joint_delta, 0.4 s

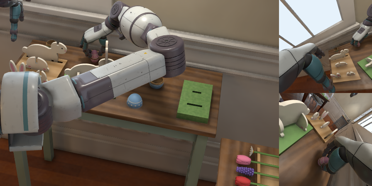R joints -33 110 59 91 132 -57 -85, 751 -434 50, 23 -2 -97, 8 100 0, 26, tips 21 35 153, 34 81 154, 8 82 154. L joints 146 20 -81 118 77 -98 93, 596 -129 283, 0 0 -100, -100 7 0, 119, tips 22 14 152, 30 -130 154, 6 -130 154. Torso joints 278. Base. Camera -880 -335 1170, 76 -15 -64, -14 -99 7

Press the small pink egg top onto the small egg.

R495501499499501505496485t500505499i499497500m501497499 L500500500499500500500500 B500500500
